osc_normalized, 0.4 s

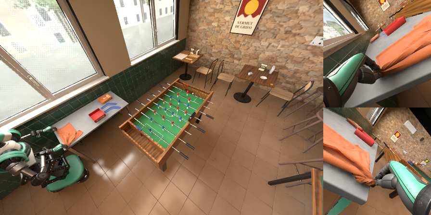R 341 -114 37, 41 0 -91, 91 1 41, 0, tips 6 45 124, 17 53 126, 3 53 128, -12 47 122, -27 49 109. L 331 311 41, 41 1 -91, -91 -3 -41, 1, tips 15 -41 124, 21 -56 127, 6 -58 126, -13 -48 122, -28 -49 110. Base. Camera 796 -1573 1436, 48 46 -74, 64 -76 -6

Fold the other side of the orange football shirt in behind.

[0.016, -0.001, 0.008, 0.000, 0.000, 0.000, 1.00, 0.000, 0.000, 0.000, 0.000, 0.000, 0.000, 0.000, 0.000, 0.000, 0.000, 0.000, 0.000, 0.000, 0.000, 0.000, 0.016, 0.000, 0.011, 0.000, 0.000, 0.000, 1.00, 0.000, 0.000, 0.000, 0.000, 0.000, 0.000, 0.000, 0.000, 0.000, 0.000, 0.000, 0.000, 0.000, 0.000, 0.000, 0.000, 0.000, 0.000]
